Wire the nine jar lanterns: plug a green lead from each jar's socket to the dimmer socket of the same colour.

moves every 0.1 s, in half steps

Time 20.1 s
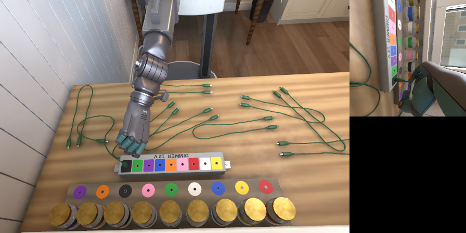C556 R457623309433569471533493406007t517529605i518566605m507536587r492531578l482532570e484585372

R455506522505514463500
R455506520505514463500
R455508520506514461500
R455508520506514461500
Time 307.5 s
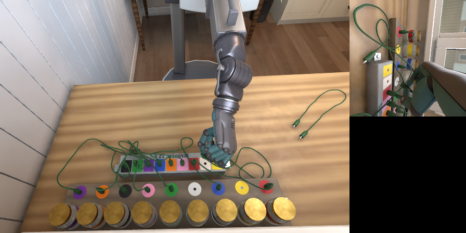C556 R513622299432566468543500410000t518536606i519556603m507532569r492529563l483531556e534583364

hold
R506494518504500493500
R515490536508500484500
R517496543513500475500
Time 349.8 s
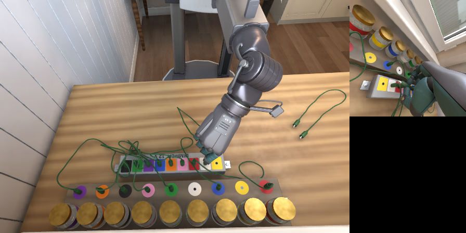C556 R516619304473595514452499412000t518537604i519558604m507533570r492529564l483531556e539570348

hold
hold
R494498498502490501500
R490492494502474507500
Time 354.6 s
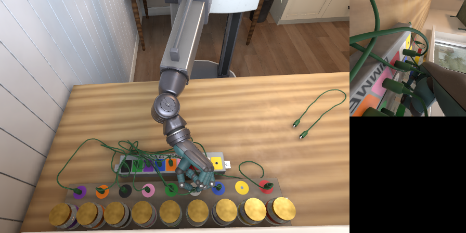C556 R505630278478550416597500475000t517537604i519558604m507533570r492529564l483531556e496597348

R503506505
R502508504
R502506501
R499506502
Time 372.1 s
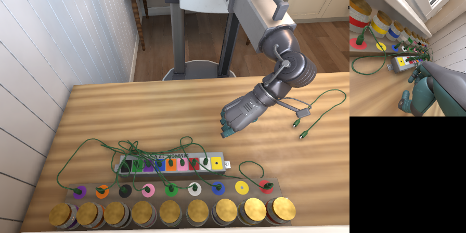C556 R538629323491599515412500452007t518529604i518567605m506536586r492531578l482532570e560577357

R513506516490536494500
R514508517488536495500
R513506516488536495500
R514506514488538495500
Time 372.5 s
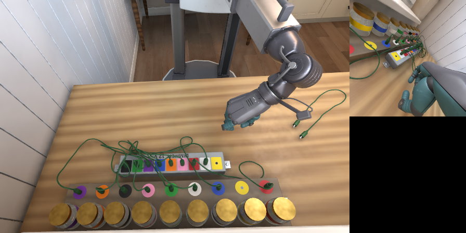C556 R541630326498600507403499476007t518529604i518567605m506536586r492531578l482532570e564578357

R514506514488538495500
R513506516487538497500
R513506516487536500500
R514506514487536500500
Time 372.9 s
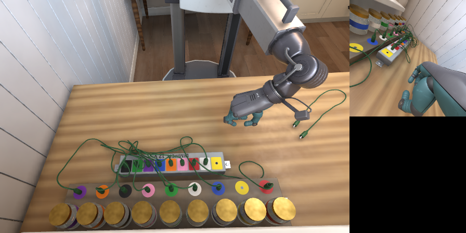C556 R545632329499600497400500504007t518529604i518567605m506536586r492531578l482532570e567579357

R514506514487536500500
R513508516487538503500
R513508516487538503500
R514506514487536503500
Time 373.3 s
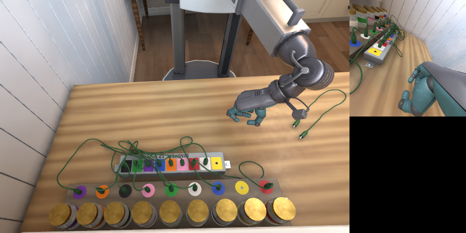C556 R548633332496599487405500531007t518529604i518567605m506536586r492531578l482532570e571581357

R514506514489536504500
R514508514488538505500
R514508514489538507500
R514506517489536507500
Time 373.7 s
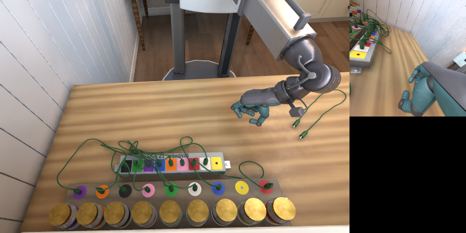C556 R551635335487597481417500555007t518529604i518567605m506536586r492531578l482532570e575584356

R516506518491534505500
R514506517492530506500
R511506512495522506500
R506504508497512503500
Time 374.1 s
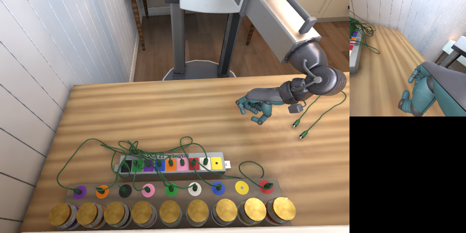C556 R554636338479595479429500570007t518529604i518567605m506536586r492531578l482532570e579586355

hold
hold
hold
B500503500
B499511500
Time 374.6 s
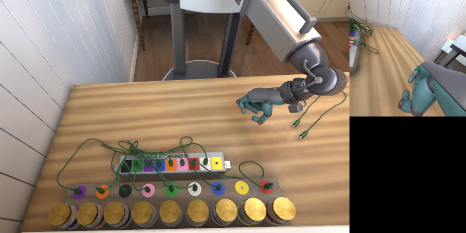C556 R555636338479595479429500571007t518529604i518567605m506536586r492531578l482532570e580586356

B497522500
B495533500
B494542500
B493549501
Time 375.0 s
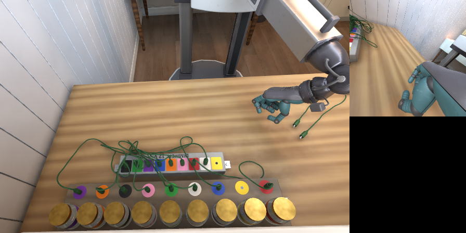C556 R570636339479595479429500571007t518529604i518567605m506536586r492531578l482532570e593586356

B493554501
B493555500
B493552500
B493548500
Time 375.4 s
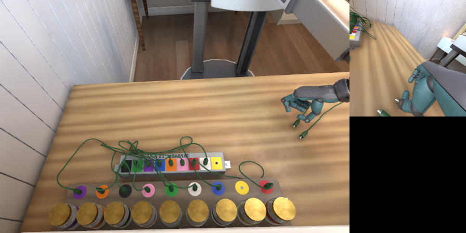C556 R593636339479595479429500570007t518529604i518567605m506536586r492531578l482532570e616586356

R496500499 B494541500
B496532500
B497521500
hold
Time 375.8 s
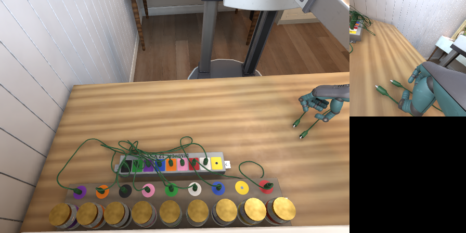C556 R605636339479595479429500570007t518529604i518567605m506536586r492531578l482532570e629586356

hold
hold
hold
hold
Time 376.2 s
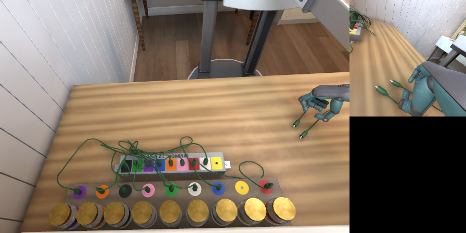C556 R604636339479595479429500570007t518529604i518567605m506536586r492531578l482532570e630586356

R488506495
R477512494
R471518491501502498500
R471520491
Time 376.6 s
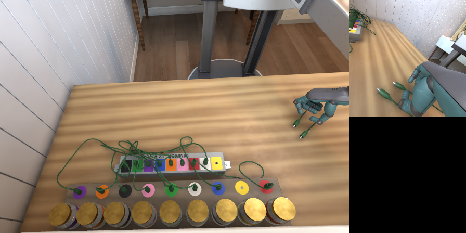C556 R600639338479596480430500571007t518529604i518567605m506536586r492531578l482532570e627588355

R475524492500502500500
R482526493
R488524495
R491520498
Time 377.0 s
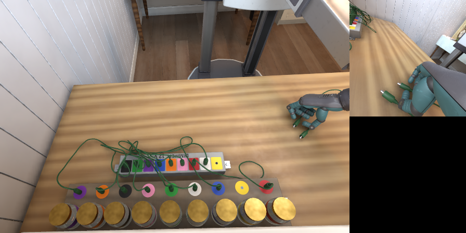C556 R597644337479596480430500571007t518529604i518567605m506536586r492531578l482532570e624592354

R494516501
R496512499
hold
hold
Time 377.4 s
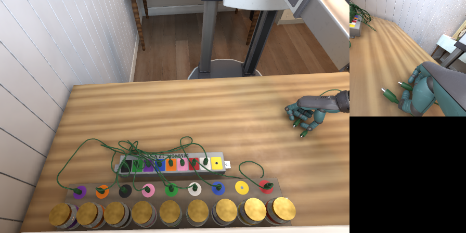C556 R597646337479596479430500571007t517529604i518566605m506536586r492531578l482532570e623594354

Rt500501500i500498500
Rt500504500i500495500
hold
Rt500505499i501495499
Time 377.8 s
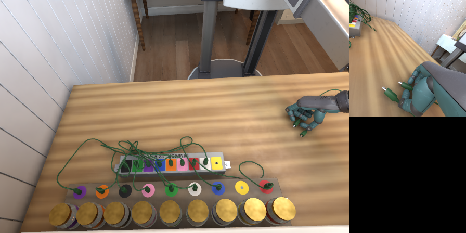C556 R597646337479596479430500571003t518531604i518562605m506536586r492531578l482532570e623594354

Rt500504500i501495499
Ri501495499
Rt500503500i501495499
Rt500499499i500499499
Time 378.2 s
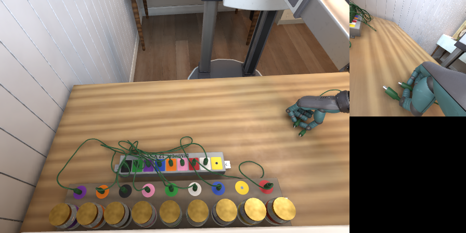C556 R597646337479596479430500571000t518533605i519558604m506536586r492531578l482532570e623594354

Rt500506497i501493496m500499498r500500498l501500499
Rt501513493i502488492m500498496r500499496l501499496
Rt501517491i503485489m500498496l502499496
Rt502517491m500498496r500499496l502499496
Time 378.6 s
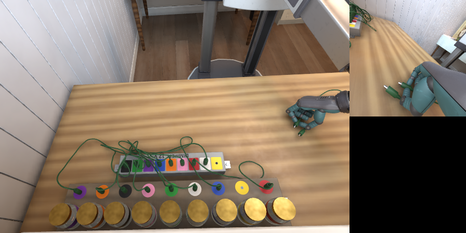C556 R597646337479596479430500571000t518535604i520555602m506534583r492530575l483531567e623594354

Ri502486490m500498496r500499496l502500496
Rm501499496r500499496l501499496
Rm501499496r500499496l501499496
Rt502517489i503486490m500499496r500499496l500499496
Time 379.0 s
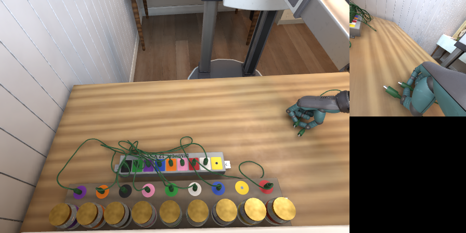C556 R597646337479596479430500571000t518536605i520556602m507533578r492529571l484530562e623594353

Rm500499496r500499496
Ri503485490m500499496r500499496l500500498
Rm500499496r500499496l501501498
hold
